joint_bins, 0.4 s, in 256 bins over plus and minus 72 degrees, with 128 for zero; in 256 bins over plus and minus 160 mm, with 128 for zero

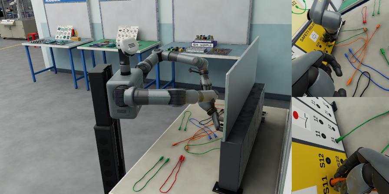R joints 91 29 -94 73 -129 87 53, 679 -77 127, 96 -15 -25, -29 -65 -71, 0, tips 16 38 123, 25 59 126, 6 47 123, -14 43 56. L joints 63 94 -58 111 126 -60 -45, 520 277 192, 0 0 -100, -33 94 0, 15, tips 18 -25 108, 26 -68 109, 6 -44 74, -13 -40 66. Torso joints 660. Base. Camera 491 -1498 921, -20 90 -39, 98 19 -6

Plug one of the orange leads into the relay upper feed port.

129 129 128 134 128 131 132 66 125 90 141 130 154 135 128 157 136 128 128 134 127 117 115 134 86 155 184 39 128 128 128 128 128 128 128 128 128 128 128 128 128 128 128 128
